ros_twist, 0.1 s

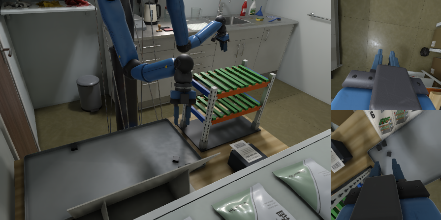R 610 -249 190, 30 -27 -91, -64 -77 1, 35. L 192 690 174, 10 37 -92, 95 -31 -2, 22. Base. Camera 1064 -825 730, -57 60 -56, 70 71 5

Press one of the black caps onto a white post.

right_twist: {linear: {x: 0.039, y: -0.066, z: -0.239}, angular: {x: 0.24, y: 0.29, z: -0.61}}
right_gripper: {position: 0.035}
left_twist: {linear: {x: 0.000, y: 0.000, z: 0.000}, angular: {x: 0.00, y: 0.00, z: 0.00}}
left_gripper: {position: 0.022}
cmd_vel: {linear: {x: 0.000, y: 0.000}, angular: {z: 0.00}}
